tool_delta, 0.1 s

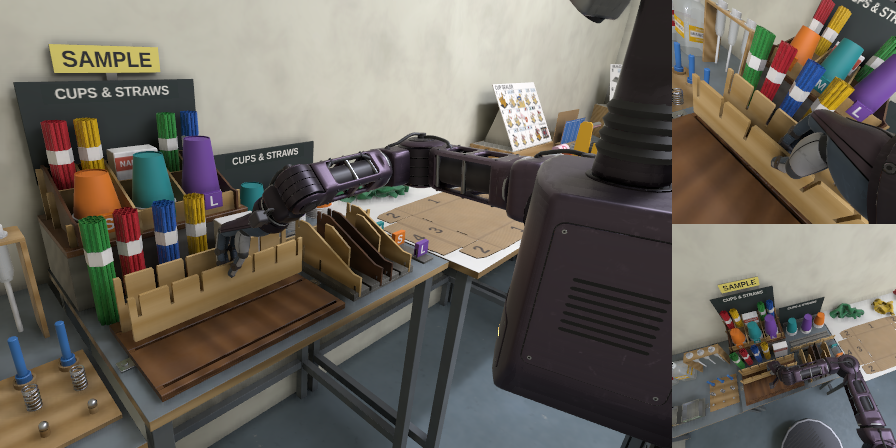R -169 373 658, -20 97 -14, -83 -9 55, 1, tips 13 32 104, 17 46 105, 4 44 105, -10 41 102, -24 42 92. Base. Camera 452, 2 39 92, 100 -5 0

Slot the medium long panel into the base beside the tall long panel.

R499500502500500500499t500509497i500494497m499498499r501498499l500500500 B500500500
